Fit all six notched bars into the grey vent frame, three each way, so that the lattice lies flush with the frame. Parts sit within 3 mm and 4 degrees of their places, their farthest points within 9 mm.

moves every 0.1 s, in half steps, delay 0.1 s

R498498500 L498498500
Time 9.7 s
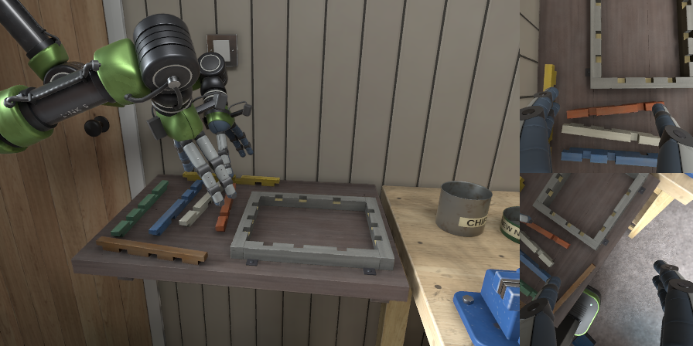C522 R476564403526595518554501416126t500425646i512574647m488574647e387533374 L485584480535593495477503403126t500575645i512426647m488426647e383536489

B501498501
B503494505
L498498498 B506489510
B510483515
B514476519
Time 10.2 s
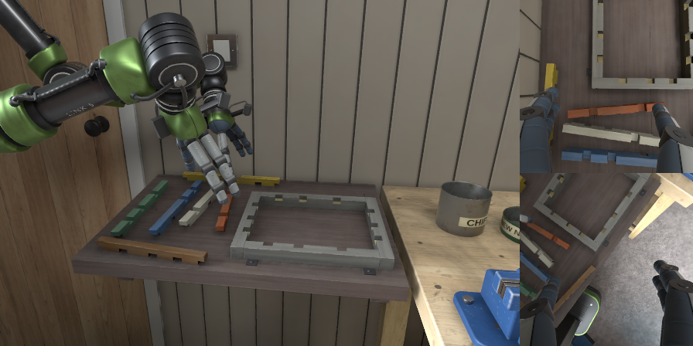C522 R479563403526595519556501417126t500425646i512574647m488574647e391532372 L486584481536593496480503402126t500575645i512426647m488426647e384536486

B517471523
B520466528
B523461532
B526457536
B528453540
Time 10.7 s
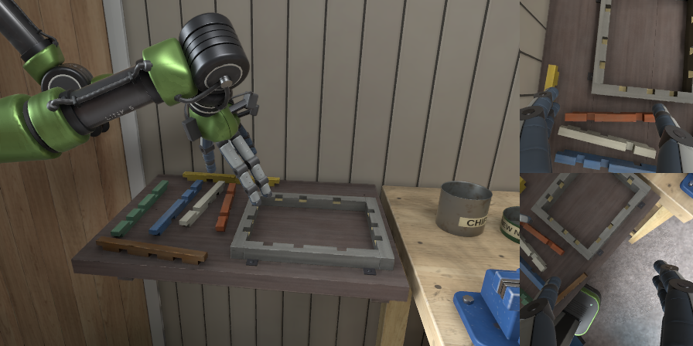C522 R492563402524595521565501424126t500425646i512574647m488574647e408532362 L490584480536593500491503400126t500575645i512426647m488426647e389536475

B531450543
B533446545
B535443548
B536441550
B538439552
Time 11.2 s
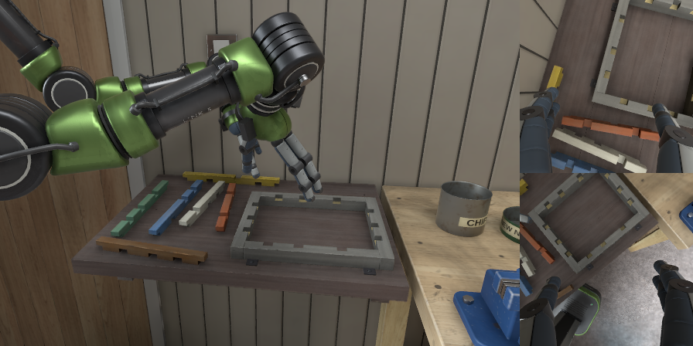C522 R512564404519595525577501436126t500425646i512574647m488574647e436532350 L497584480535593506508503400126t500575645i512426647m488426647e398536458

B539438552
B539437553
B539437554
B539437554
B539438553
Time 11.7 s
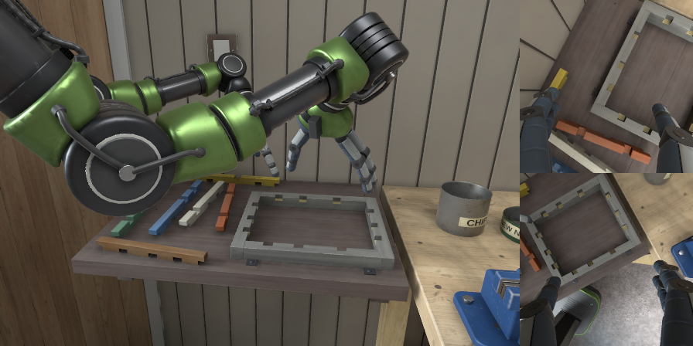C522 R535564410514595529588501452126t500425646i512574647m488574647e470532342 L505584482533593513527503404126t500575645i512426647m488426647e412536441

B537439551
B536441550
B535443548
B534446546
B531449543
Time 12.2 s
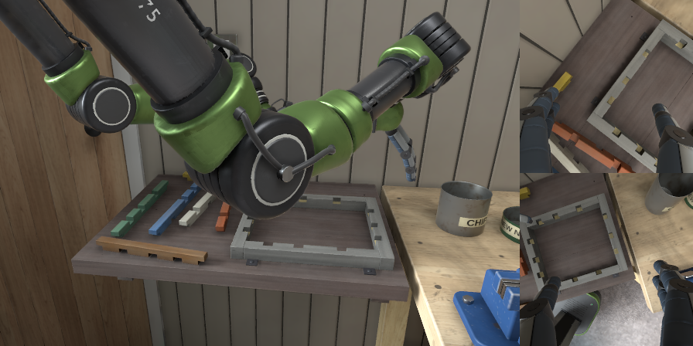C522 R554564420509595531595501469126t500425646i512574647m488574647e503532342 L512584485530593519544503410126t500575645i512426647m488426647e428536428

B528453540
B525457536
B523461532
B520466528
B517471524
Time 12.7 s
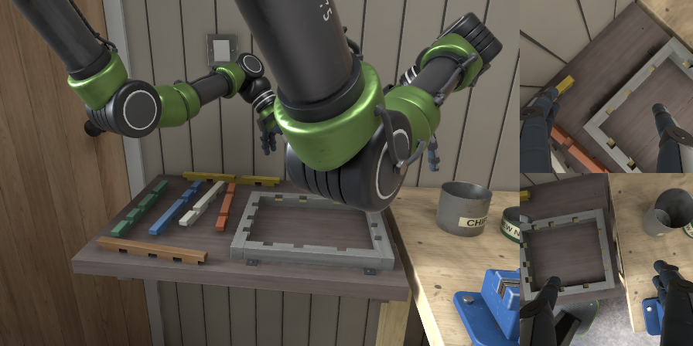C522 R567564429505595532598501482126t500425646i512574647m488574647e526533344 L516584488528593522556503417126t500575645i512426647m488426647e440537420

B514477520
B510482515
B507488510
B503494505
hold
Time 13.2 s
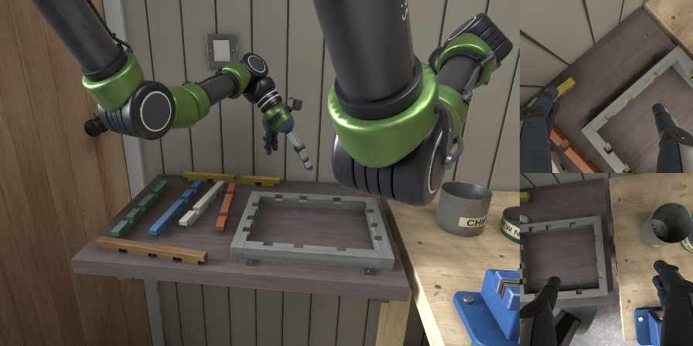C522 R571564433503595532599501487126t500425646i512574647m488574647e535533346 L518584490527593524560503420126t500575645i512426647m488426647e445537418

hold
hold
hold
R502500498
hold
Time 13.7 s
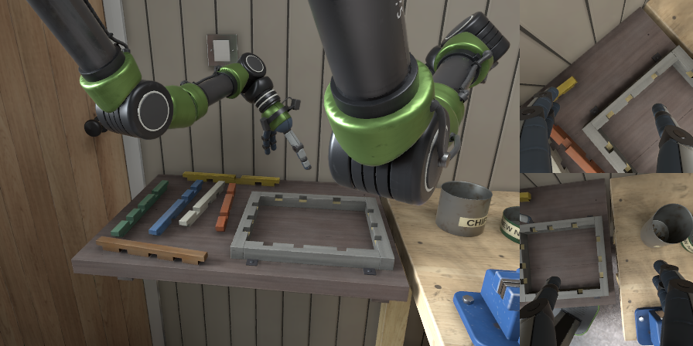C522 R570564433503595532599501487126t500425646i512574647m488574647e535532347 L517584490527593524560503420126t500575645i512426647m488426647e445536418

hold
hold
hold
hold
hold
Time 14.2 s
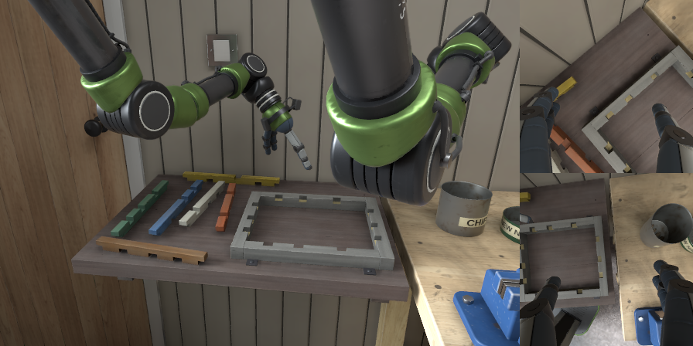C522 R570564433503595532599501487126t500425646i512574647m488574647e535533346 L517584490527593524560503420126t500575645i512426647m488426647e445536418

hold
R508498494500502500500 L492494496502498498500t500495500i500505500m500505500
R516498488500504500500 L484492494504496496500t500488500i500512500m500512500
R532498478500508500500 L468490492508492494500t500488500i500512500m500512500
R544498469500510500500 L452492487512490490500t500489500i500511500m500511500
R563498457500514500500 L432498483514484488500t500489500i500511500m500511500
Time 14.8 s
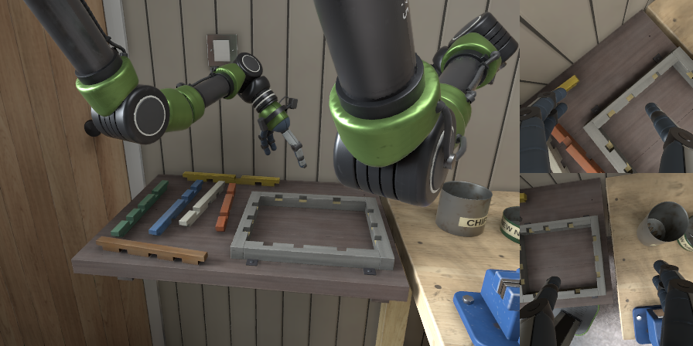C522 R575564431504595531599501484126t500425646i512574647m488574647e536533345 L514583489528592528562504422106t500562646i512439647m488439647e442539414

R575498449500518500500 L414504479518480484500t500489500i500511500m500511500
R579498445500518500500 L394508477520474482500t500489500i500511500m500511500
R573498447500518500500 L380512474522472482500t500489500i500511500m500511500
R559498455500514498500 L370514472522470484500t500489500i500511500m500511500
R542498465500512498500 L366514472520468486500t500489500i500511500m500511500
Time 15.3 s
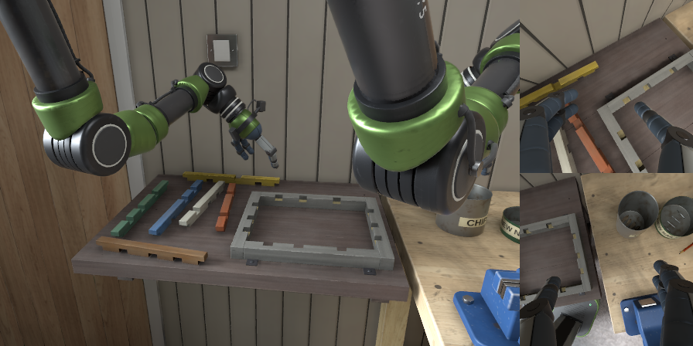C522 R589564421507595531596502473126t500425646i512574647m488574647e541532341 L494585486532584544575506434073t500546646i512456647m488456647e427548395

R526498478 L364516470518466488500t500489500i500512500m500512500
L364518472516466490500t500488500i500512500m500512500
L366518472514466492500t500488500i500512500m500512500
L366518472512466494500t500496499i500503499m500503499
L366518472508466498500t500488497i500510498m500510498
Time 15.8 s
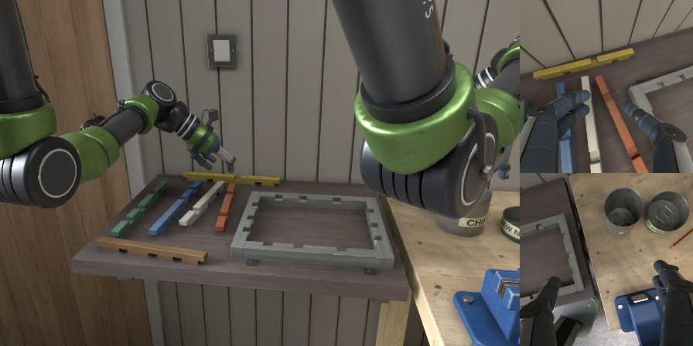C522 R592564419509595531595501470126t500425646i512574647m488574647e542532340 L468588481527576559588506452041t500530646i512471647m488471647e418549372

L366518472506468500500t500496499i500503499m500503499
L368518474504468502500t500488497i500509498m500509498
L368520474500466502500t500502501i500500501m500500501
L368520474496466502500t500495499i500504500m500504500
L368520474494466504500t500505502i500497501m500497501
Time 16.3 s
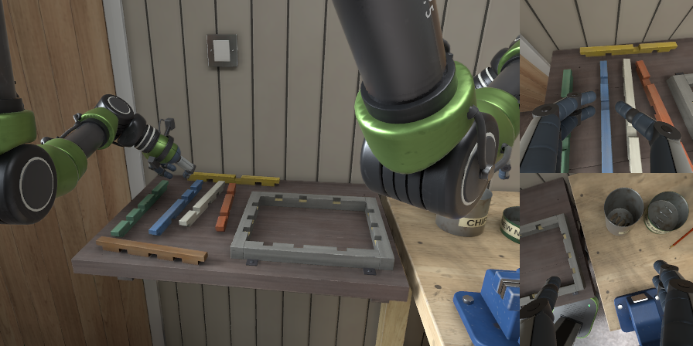C522 R592564419509595531595501470126t500425646i512574647m488574647e542532340 L442592476513575565596507473028t500522644i512477646m488477646e419548359

L376522476492468504500
L388522478490472504500
L408522483490476504500
L428520487490482502500
L452518489492488502500
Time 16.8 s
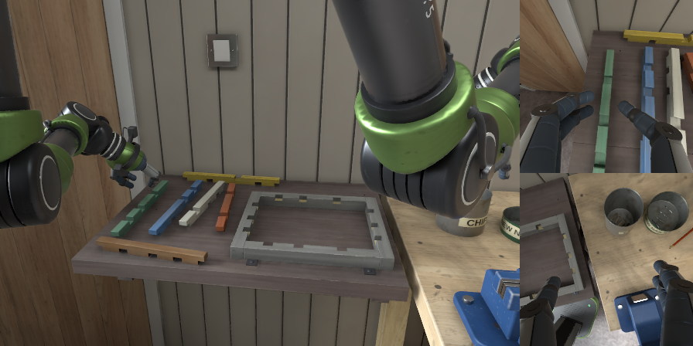C522 R592564419509595531595501470126t500425646i512574647m488574647e542532340 L421596473500579561599508490033t500526645i512475646m488475646e424547357

L472512494
hold
L494502498498498500500
hold
hold
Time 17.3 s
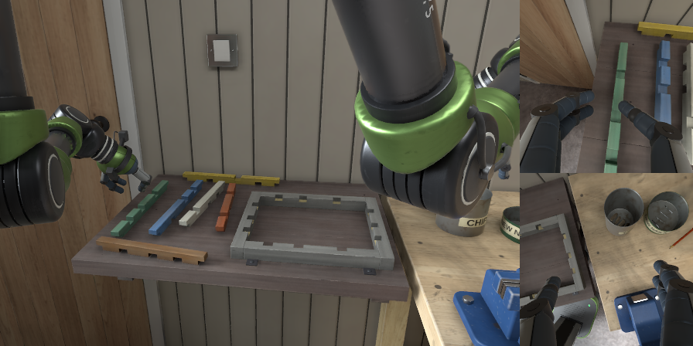C522 R592564419509595531595501470126t500425646i512574647m488574647e542532340 L418598472498581559599508493034t500526645i512475646m488475646e425547357

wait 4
R498498496
L498498498
hold
R498498498
hold
hold
L510506506492502500500
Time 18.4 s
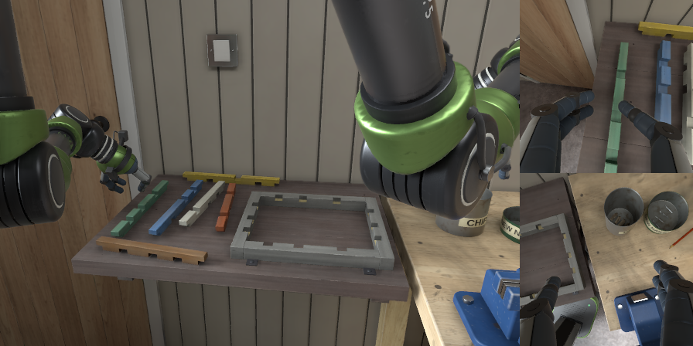C522 R592563419509595531595501470126t500425646i512574647m488574647e542532340 L418598472498581559599508493034t500526645i512475646m488475646e425547357

L522516514482502500500
L528524520472504500500
L528530520466504500500
L522532518464504502500
L516534514466504502500
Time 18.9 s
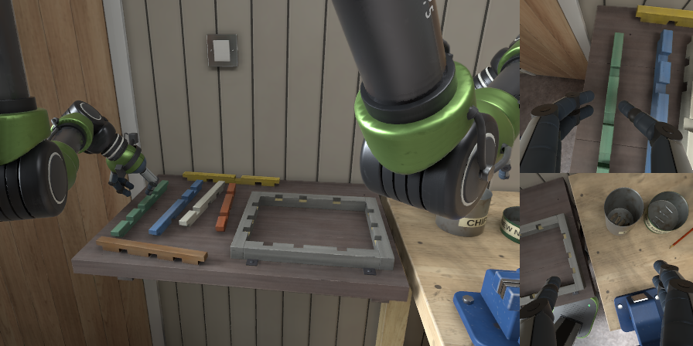C522 R592563419509595530595501470126t500425646i512574647m488574647e542532340 L422602475499589545599506489034t500526645i512475646m488475646e421549367

L508538508476504500500
L504542502486502500500t500498500i500502500m500502500
L500540498t500495499i500503500m500503500
L500534496t500497500
L500524498t500496499i500502500m500502500
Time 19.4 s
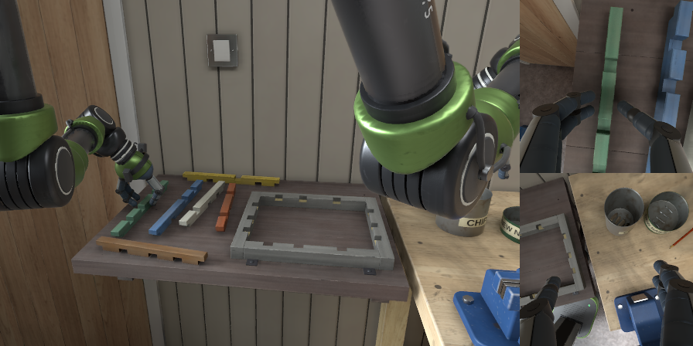C522 R592563419509595531595501470126t500425646i512574647m488574647e542532340 L424610476499594535599505487028t500522645i512477646m488477646e420550373

L500516498t500488496i500509498m500509498
Lt500498500i500501500m500501500
Lt500492498i500507499m500507499
L500504498t500506502i500498501m500499501
Lt500505502i500497501m500502502
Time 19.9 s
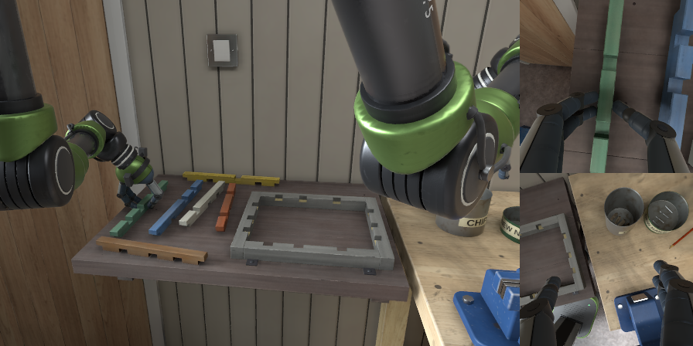C522 R592563419509595531595501470126t500425646i512574647m488574647e542532340 L423612476499594535599506487018t500516644i512482646m488481645e420549374

Li500497501
Lm500503501
Lm500504500
Lm500505500
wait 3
Lm500505500
Lm500502500
Lt500490497i500507498m500507498
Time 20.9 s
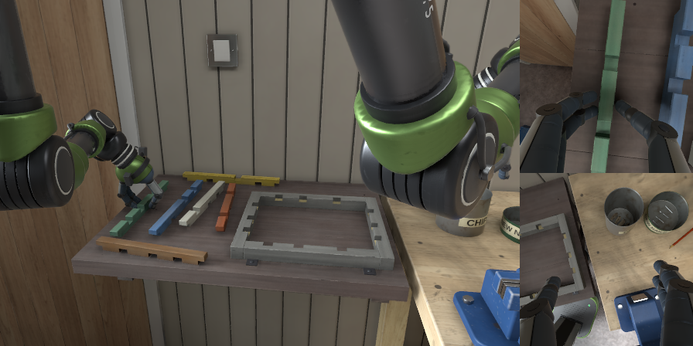C522 R592563418509595531595501470126t500425646i512574647m488574647e542532340 L423612476499594535599506487024t500521646i512479647m488482646e420550374

Lt500481492i500515495m500514495
Lt500475488i500520492m500520492
Lt500480490
Lm500520492
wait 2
L500496496
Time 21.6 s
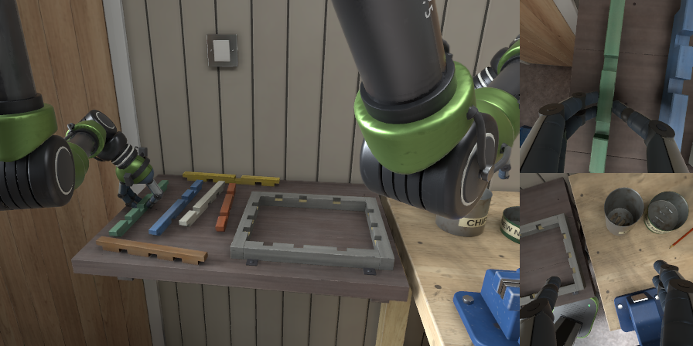C522 R592563419509595531595501470126t500425646i512574647m488574647e542532340 L423612476499594535599506487013t500514643i512483645m488484645e420550374

L500484496
L500464498
L502444498500502498500t500487495i500513496m500515495
L520434492500508498500t500488495i500511496m500514495
L544434485500518498500t500487495i500512496m500515495
L574446475500532498500t500484493i500514495m500517494
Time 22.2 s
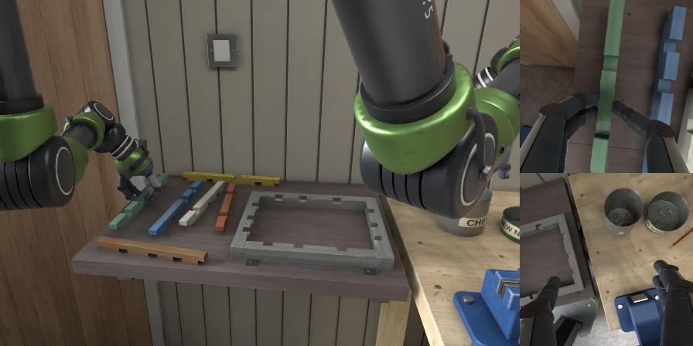C522 R592563419509595530595501470126t500425646i512574647m488574647e542532340 L425604476501594535599505485014t500515643i512484645m488484646e420549373

L596460469500542498500t500482492i500516494m500519493
L612474466500548498500t500481491m500519492
L618482466498550498500
L621488464498552498500
L621492464498552498500
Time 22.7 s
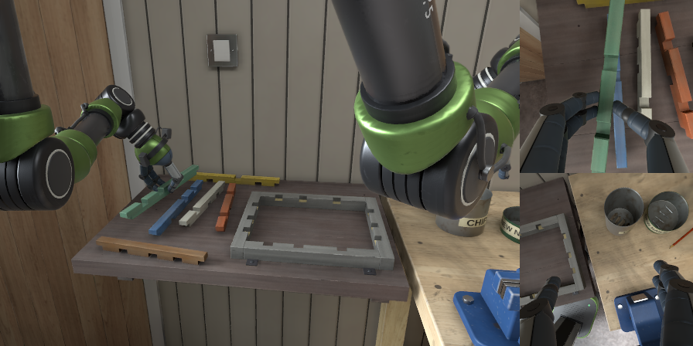C522 R592563419509595530595501470126t500425646i512574647m488574647e542532340 L445597470511594533591504458013t500515644i512484645m488485646e419549373

L621494464498552498500
L621494464500552498500
L620496466500552498500
L621498464498550498500
L620496466498550498500
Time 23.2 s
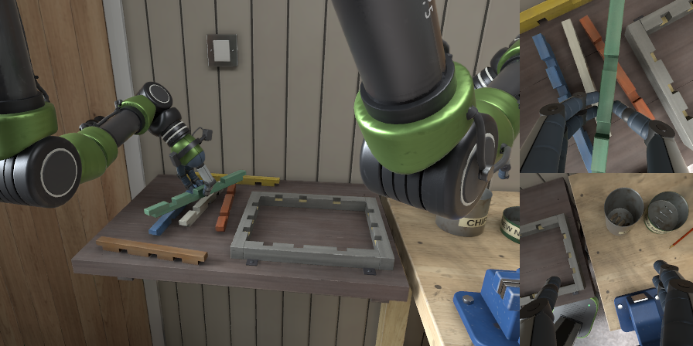C522 R592563419509595530595501470126t500425646i512574647m488574647e542532340 L469597463521594527571504430013t500515644i512484645m488485646e420550379

L621498464498550498500
L620496466498552498500
L620498466498552498500
L621498464498552498500
L623500464498552498500
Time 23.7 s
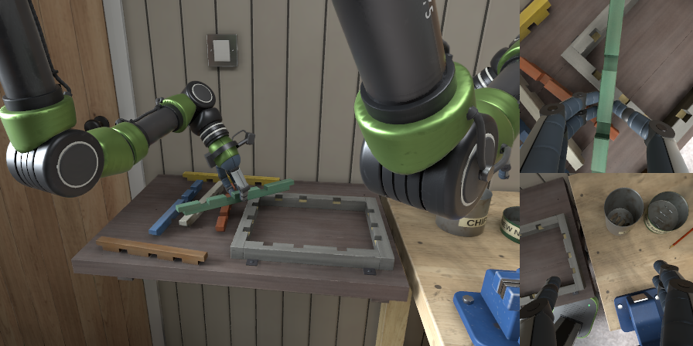C522 R592563419509595530595501470126t500425646i512574647m488574647e542533340 L492597457529594517544503410013t500515644i512484645m488485646e426549389

L623500464498552498500
L622502466498552498500
L618506466498550498500i500516493m500520491
L612510468498548500500
L596516471498542500500
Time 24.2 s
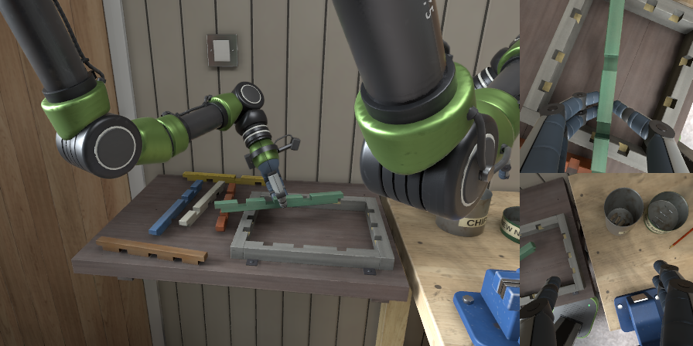C522 R592563419509595530595501470126t500425646i512574647m488574647e542533340 L516598450534594505511501401013t500515644i512484645m488485646e440544401

L580522475498534500500
L554524481498524500500
L532522488
L514516494500508498500
Lt500484493i500514494m500518492
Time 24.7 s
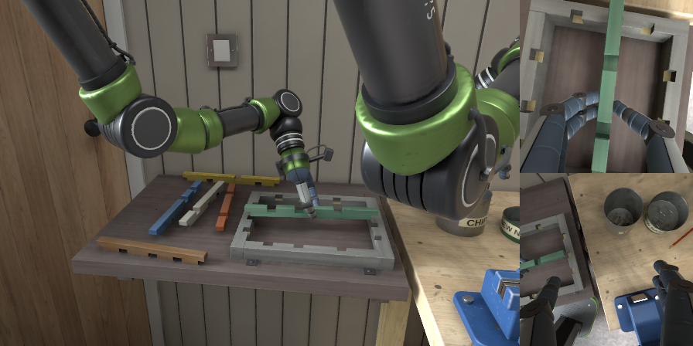C522 R592564419509595531595501470126t500425646i512574647m488574647e542533340 L530602446533594497492500400013t500515644i512484645m488485646e450540406

Lt500488496i500510496m500514494
Lt500487495i500511496m500515493
Lt500484494i500513495m500517493
Lt500481491i500515494m500518492
Lt500480491m500519492
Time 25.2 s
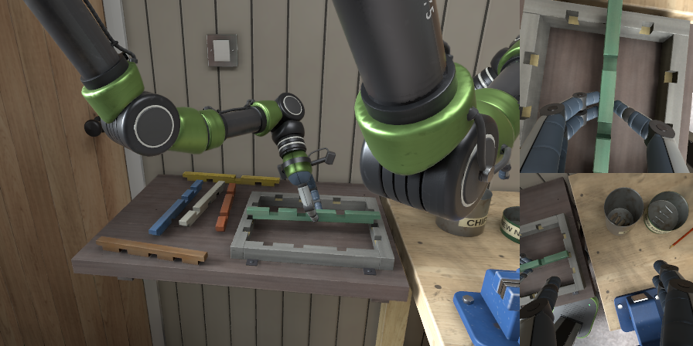C522 R592563419509595531595501470126t500425646i512574647m488574647e542533340 L530603446534594497490500400014t500516644i512484645m488485645e450540406

Lt500479491i500516494
hold
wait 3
L498500500498502502500
L498502500494504502500
L498504500494506502500
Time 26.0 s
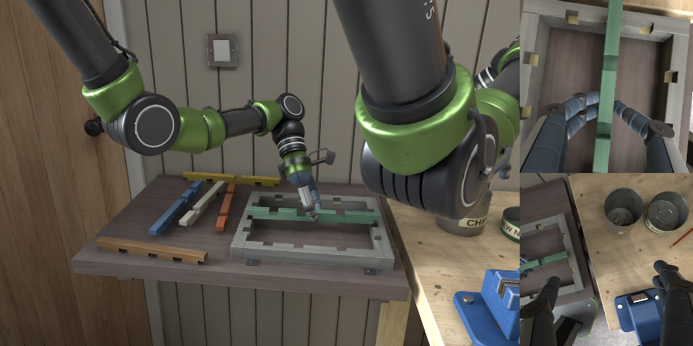C522 R592563419509595531595501470126t500425646i512574647m488574647e542533340 L530603446533594496489499401013t500515644i512485645m488485646e451539407

L498510500
L498512498
L498514500
L498514498500500502500
L498512498
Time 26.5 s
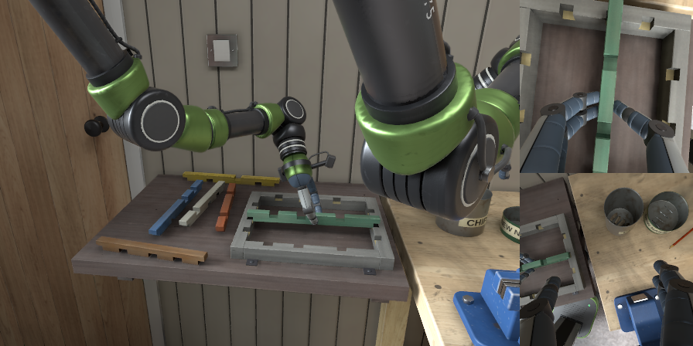C522 R592563419509595531595501470126t500425646i512574647m488574647e542533340 L530606446533594493488497401013t500515644i512485645m488485646e452538409

L500512498500500504500t500480491m500520491
L500510500500500506500
L500510502
L500508502502500504500
L500502504504500502500
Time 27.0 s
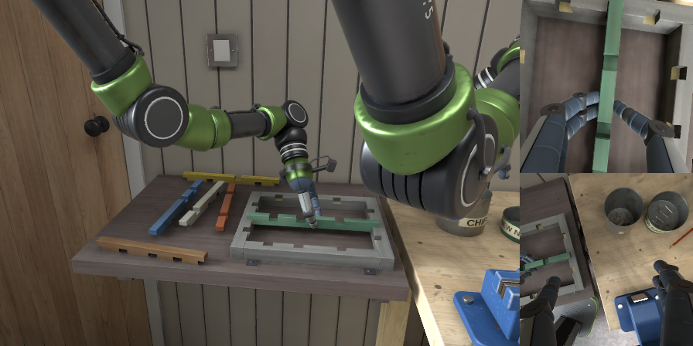C522 R592564419509595531595501470126t500425646i512574647m488574647e542533340 L530608446530595493488497401013t500515644i512484645m488485646e454537410

L500502502508500500500
L500500500510500498500
L498502498514500498500
L498504496514500496500
L498508496512500494500
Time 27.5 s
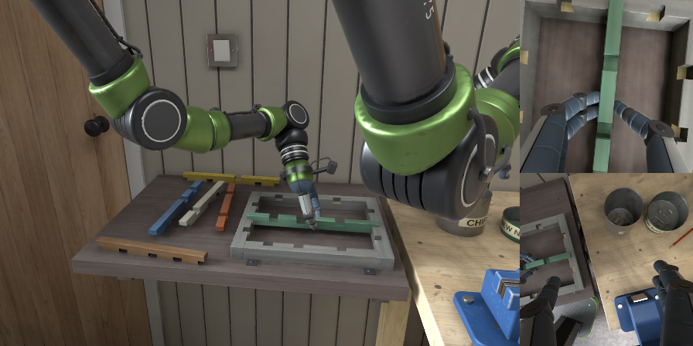C522 R592563418509595531595501470126t500425646i512574647m488574647e542533340 L530609447531595499488503401013t500515644i512485645m488485646e452538407

L498512496508500494500
L498512498504500494500
L498510498
L498504498502500496500
L498504498
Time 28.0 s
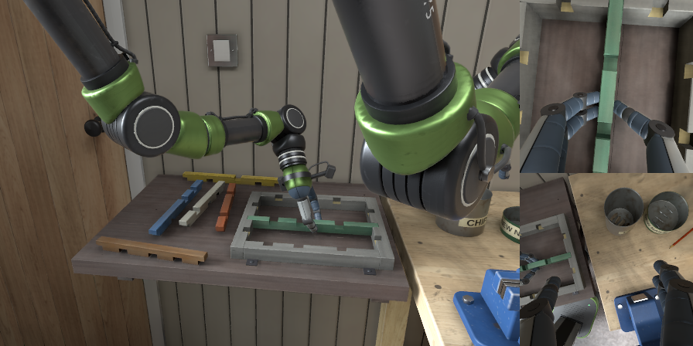C522 R592563418509595531595501470126t500425646i512574647m488574647e542533340 L530610447534594503488507401013t500515644i512485645m488485646e450540405

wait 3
Lt500490496i500508497m500510496
L498502498t500499500i500501500m500501500
L500500498t500501500i500499500m500499500
L500496498
L498486498t500501500i500499500m500499500
L498470500
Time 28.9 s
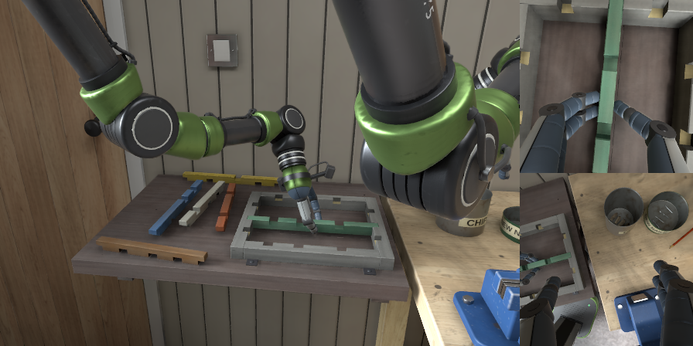C522 R592564419509595531595501470126t500425646i512574647m488574647e542533340 L530610447534594503488508401018t500518645i512483646m488483646e450540405

L494454500500496498500t500507500i500493500m500492500
L488446502500492494500t500509500
L478454508502484488500i500494501
L468466516502474484500t500503501
L456478521502466478500
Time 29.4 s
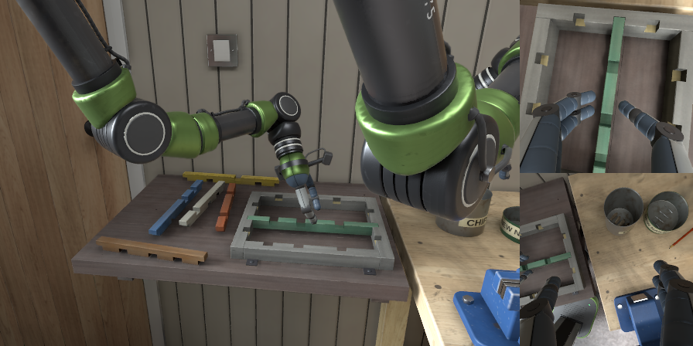C522 R592563418509595531595501470126t500425646i512574647m488574647e542533340 L528602448538592506495509401034t500526645i512476646m488476646e445543402

L450482525502460476500i500499500
L444486527502456474500
L444488527502454474500
L442492527500454474500
L444492529500454474500
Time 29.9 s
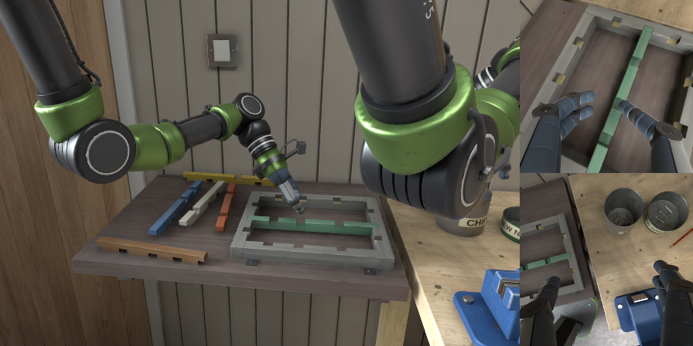C522 R592563419509595531595501470126t500425646i512574647m488574647e542533340 L518599454549585520525508403034t500526646i512475647m488475646e431548392

L444492529500454476500m500500501
L442494529500452476500
L442494529500452478500
L442494529498452478500
L442492531498450480500
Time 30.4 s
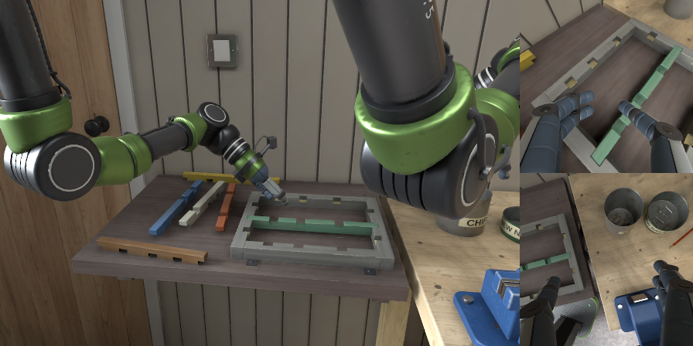C522 R592563419509595531595501470126t500425646i512574647m488574647e542533340 L508598460553577536554501416034t500526646i512475647m488475647e422549382

L442494531498450480500
L440494531498450482500
L442494531498450484500
L440494531498450486500
L442494531496448488500
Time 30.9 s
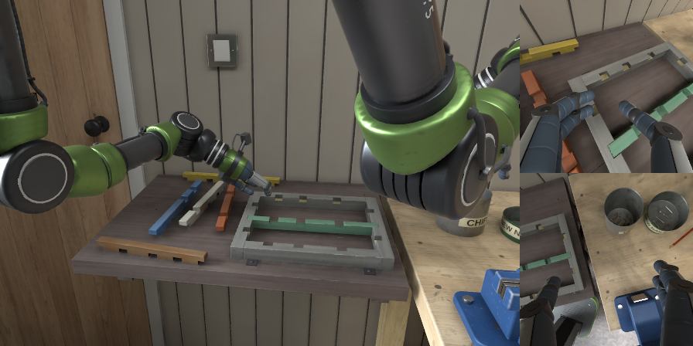C522 R592563419509595531595501470126t500425646i512574647m488574647e542532340 L496597467547572551579492439034t500526646i512475647m488475647e416549372

L442494531496448490500
L442494533496448492500
L442494533496448494500
L442496533496448496500
L448498529494450496500
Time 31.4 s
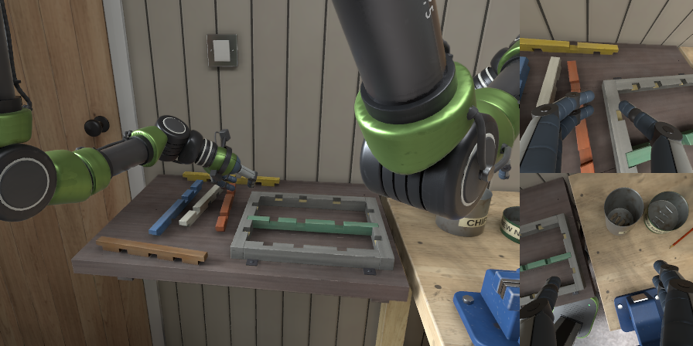C522 R592563419509595531595501470126t500425646i512574647m488574647e542532340 L485596474531572563594486469034t500526646i512475647m488475647e414549366

L452498527494456498500
L462502521494464500500
L468506518496472502500
L478508512496480502500
L486508506498488502500
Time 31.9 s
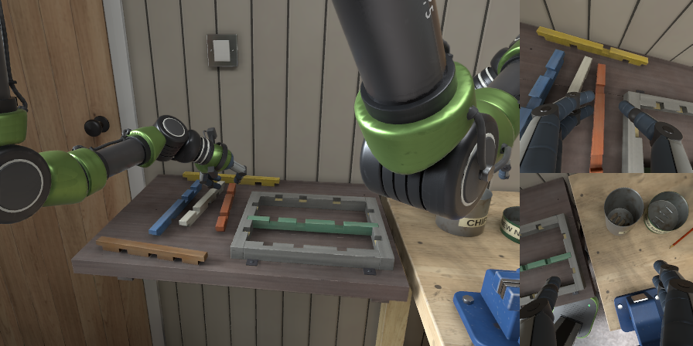C522 R592563419509595531595501470126t500425646i512574647m488574647e542532340 L477597478516574566599485493034t500526646i512475647m488475647e413549365

hold
hold
hold
hold
L502504504492500504500
L506510510482500510500
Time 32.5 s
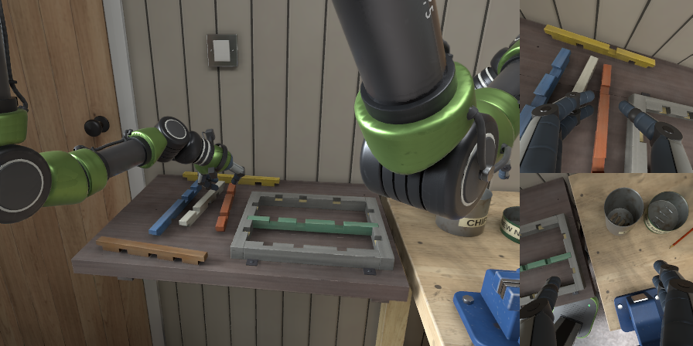C522 R592563419509595531595501470126t500425646i512574647m488574647e542532340 L476598479514574565599486496034t500526646i512475647m488475647e413549366

L508514516474500516500
L508518516468500518500
L508520516464500520500
L506522512464500522500
L504520510464500522500
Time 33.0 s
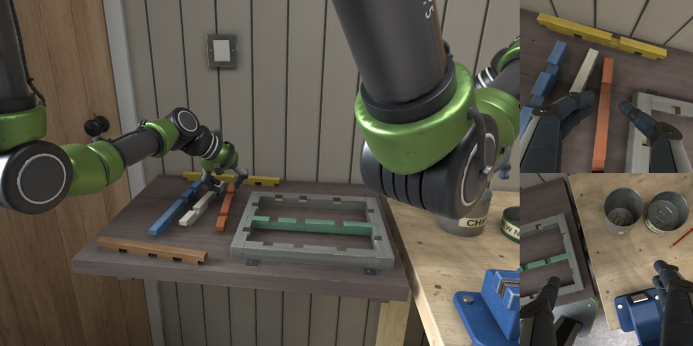C522 R592563419509595530595501470126t500425646i512574647m488574647e542532340 L478601481506586551600495497034t500526646i512475647m488475647e419550377

L502522506466500520500
L500528504476500514500
L500538500t500499500m500501500
L498538498t500496499i500503500m500504499
L498534498t500496500m500504500
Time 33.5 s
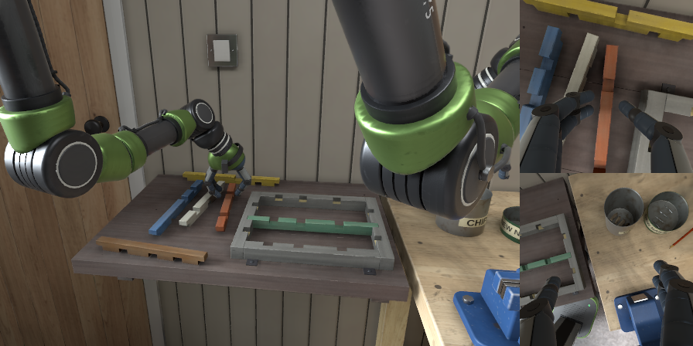C522 R592563419509595530595501470126t500425646i512574647m488574647e542533340 L478607482496594535600505497033t500526646i512475647m488476647e423549386

L498524498t500495499i500504499m500504499
L498516498t500487496i500510497m500510497
Lt500497499i500502499m500502499
Lt500493498i500506499m500506499
Lt500506502i500497502m500496502
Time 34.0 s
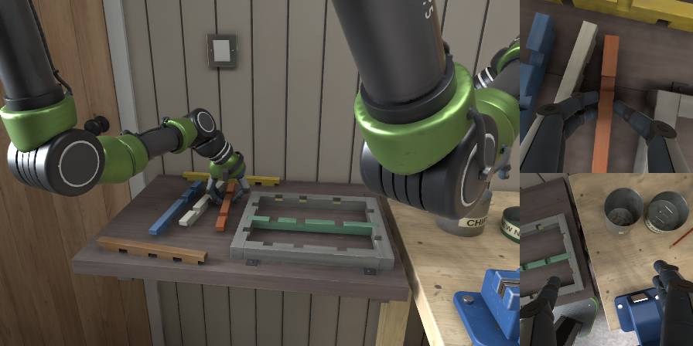C522 R592563419509595531595501470126t500425646i512574647m488574647e542533340 L478612482496594534600505497018t500517644i512482645m488482645e424549386

L500500498t500505502i500500502
Lt500496499i500503499m500504499
Lt500484494i500511496m500511496
Lt500475489i500517493m500519493
Lt500482491i500515494m500515494
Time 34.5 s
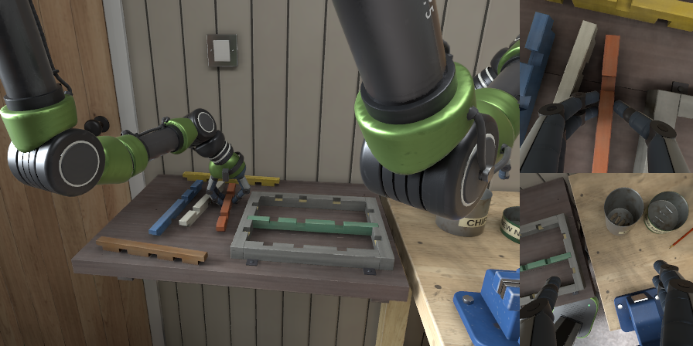C522 R592563419509595531595501470126t500425646i512574647m488574647e542533340 L478612482496594534600505497015t500515644i512483645m488484645e424549386

Lt500488495i500512496m500513496
Lt500488495
Lt500487495i500513496
Lm500514495
Lt500486494i500513495
Lt500485494i500513495m500514495
Li500514495m500515495
